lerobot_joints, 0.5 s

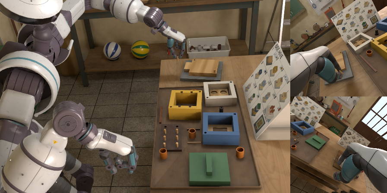R joints -4 56 60 141 72 -99 26, 392 -499 279, -1 0 -100, 99 -13 -1, 17, tips 21 32 154, 23 84 155, 9 55 93. L joints 127 79 -114 115 66 -50 40, 669 419 157, 0 0 -100, -100 10 0, 0, tips 21 -45 153, 24 -69 155, 9 -56 79. Torso joints 488. Base. Camera 516 -1236 1054, -3 82 -57, 99 -4 -10
{"right_j1.pos": -4.2, "right_j2.pos": 55.9, "right_j3.pos": 60.5, "right_j4.pos": 141.4, "right_j5.pos": 71.7, "right_j6.pos": -99.4, "right_j7.pos": 25.5, "right_grip.pos": 15, "right_thumb_x.pos": 21.1, "right_thumb_y.pos": 31.5, "right_thumb_z.pos": 153.5, "right_index_x.pos": 22.6, "right_index_y.pos": 83.9, "right_index_z.pos": 154.8, "right_middle_x.pos": 8.7, "right_middle_y.pos": 54.5, "right_middle_z.pos": 93.2, "left_j1.pos": 126.9, "left_j2.pos": 79.0, "left_j3.pos": -113.9, "left_j4.pos": 114.9, "left_j5.pos": 65.7, "left_j6.pos": -49.5, "left_j7.pos": 40.0, "left_grip.pos": 0, "left_thumb_x.pos": 21.0, "left_thumb_y.pos": -44.8, "left_thumb_z.pos": 152.7, "left_index_x.pos": 24.4, "left_index_y.pos": -69.5, "left_index_z.pos": 155.0, "left_middle_x.pos": 8.8, "left_middle_y.pos": -55.7, "left_middle_z.pos": 79.0, "t1.pos": 488.1, "forward.pos": 0.0, "left.pos": 0.0, "turn_left.pos": 0.0}

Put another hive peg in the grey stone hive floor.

{"right_j1.pos": -3.9, "right_j2.pos": 56.2, "right_j3.pos": 60.8, "right_j4.pos": 141.4, "right_j5.pos": 72.1, "right_j6.pos": -99.5, "right_j7.pos": 25.7, "right_grip.pos": 15, "right_thumb_x.pos": 21.1, "right_thumb_y.pos": 31.7, "right_thumb_z.pos": 153.5, "right_index_x.pos": 22.6, "right_index_y.pos": 84.3, "right_index_z.pos": 154.6, "right_middle_x.pos": 8.9, "right_middle_y.pos": 54.5, "right_middle_z.pos": 93.3, "left_j1.pos": 125.8, "left_j2.pos": 74.5, "left_j3.pos": -115.6, "left_j4.pos": 97.4, "left_j5.pos": 72.7, "left_j6.pos": -43.7, "left_j7.pos": 32.2, "left_grip.pos": 0, "left_thumb_x.pos": 22.3, "left_thumb_y.pos": -55.4, "left_thumb_z.pos": 149.8, "left_index_x.pos": 26.3, "left_index_y.pos": -58.2, "left_index_z.pos": 151.2, "left_middle_x.pos": 8.8, "left_middle_y.pos": -55.9, "left_middle_z.pos": 79.1, "t1.pos": 485.5, "forward.pos": -0.1, "left.pos": 0.2, "turn_left.pos": 0.0}
